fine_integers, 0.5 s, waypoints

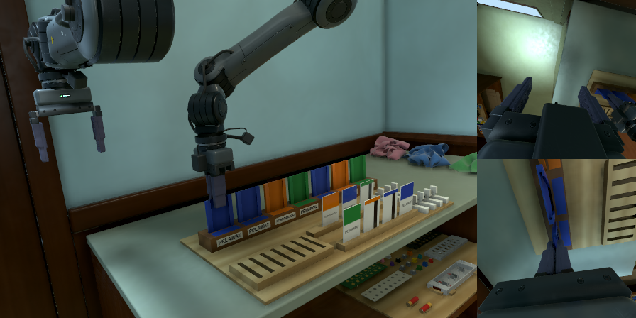R 426 16 106, 0 0 -100, -100 0 0, 7. L 526 277 259, 0 0 -100, 0 -100 0, 94. Base. Camera -225 380 349, 82 -54 -20, -56 -82 -9
42638,1603,10618,22226,-22203,-26,684,52563,27670,25931,-31415,1,1,9400,0,0,0

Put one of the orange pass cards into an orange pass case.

40309,-1173,16299,25602,-18243,26,2053,52573,27659,25938,-31416,1,0,9400,0,7,3
